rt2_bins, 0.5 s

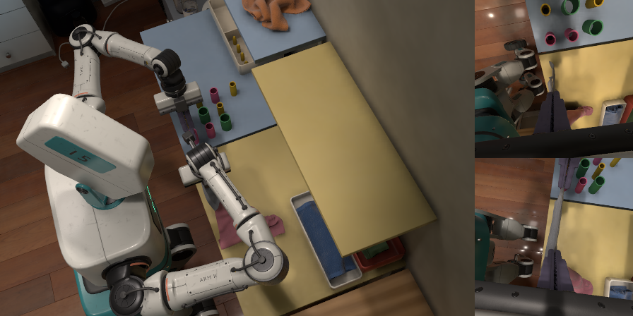R 301 64 180, 0 23 -97, 100 -1 0, 2. L 304 226 183, -1 -38 -93, 100 -1 0, 2. Base. Camera 267 -600 1515, 9 46 -88, 93 -35 -9

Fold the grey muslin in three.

0 128 130 127 128 128 128 255 128 129 128 128 128 128 255 128 128 128
